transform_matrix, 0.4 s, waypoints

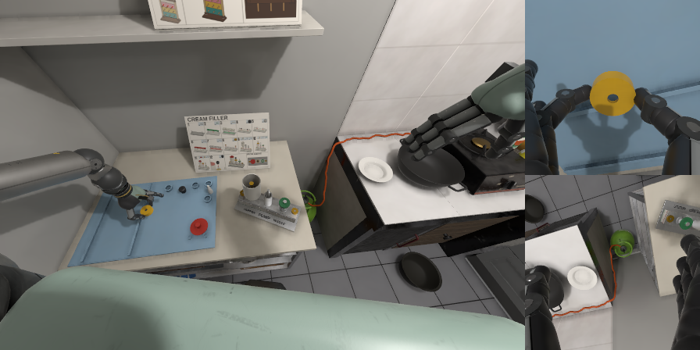R 410 -341 1360, 0 0 -100, 0 100 0, 126, tips 0 -75 145, 23 74 147, 0 74 147, -23 74 147. L 405 537 914, 0 0 -100, -99 11 0, 39, tips 0 30 145, 23 -79 145, 0 -27 146, -23 -79 145. Base. Camera 128 9 1603, 60 6 -80, 10 -99 0
right matrix: -1.000 0.001 -0.002 0.410 0.001 1.000 -0.001 -0.341 0.002 -0.001 -1.000 1.360; gripper: 0.126; thumb: 0.000 -0.075 0.145; index: 0.023 0.074 0.147; middle: 0.000 0.074 0.147; ring: -0.023 0.074 0.147
left matrix: -0.115 -0.993 0.002 0.405 -0.993 0.115 -0.002 0.537 0.002 -0.002 -1.000 0.914; gripper: 0.039; thumb: 0.000 0.030 0.145; index: 0.023 -0.079 0.145; middle: 0.000 -0.027 0.146; ring: -0.023 -0.079 0.145
base: 0.000 0.000 0.000

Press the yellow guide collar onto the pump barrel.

left matrix: -0.187 -0.982 -0.004 0.423 -0.982 0.187 -0.002 0.444 0.003 0.003 -1.000 0.949; gripper: 0.024; thumb: 0.000 0.016 0.141; index: 0.023 -0.080 0.145; middle: 0.000 -0.008 0.140; ring: -0.023 -0.078 0.145
